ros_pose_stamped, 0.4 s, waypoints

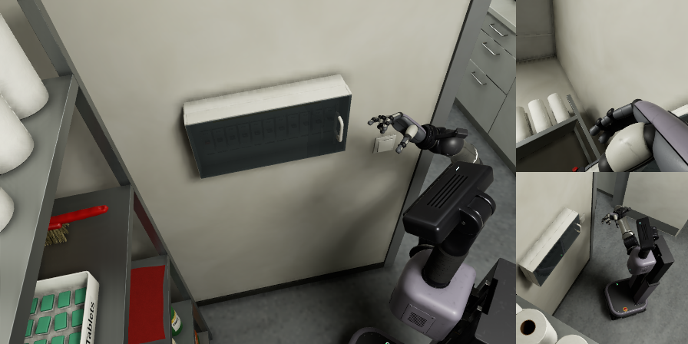R 281 -135 1499, 31 94 17, 83 -35 43, 48, tips 13 -11 103, 19 51 105, 4 50 99, -10 85 102. Camera 104 577 2166, 43 -51 -75, -82 -56 -8
pose: {position: {x: 0.2813, y: -0.1349, z: 1.4992}, orientation: {x: -0.423, y: -0.486, z: -0.705, w: 0.297}}
gripper: {position: 0.0481}
thumb: {thumb_x: 0.0127, thumb_y: -0.0105, thumb_z: 0.1032}
index: {index_x: 0.0195, index_y: 0.0505, index_z: 0.1050}
middle: {middle_x: 0.0040, middle_y: 0.0498, middle_z: 0.0994}
ring: {ring_x: -0.0105, ring_y: 0.0849, ring_z: 0.1022}

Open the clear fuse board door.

gripper: {position: 0.0291}
thumb: {thumb_x: 0.0125, thumb_y: -0.0103, thumb_z: 0.1033}
index: {index_x: 0.0161, index_y: 0.0304, index_z: 0.0941}
middle: {middle_x: 0.0041, middle_y: 0.0303, middle_z: 0.0834}
ring: {ring_x: -0.0106, ring_y: 0.0849, ring_z: 0.1022}
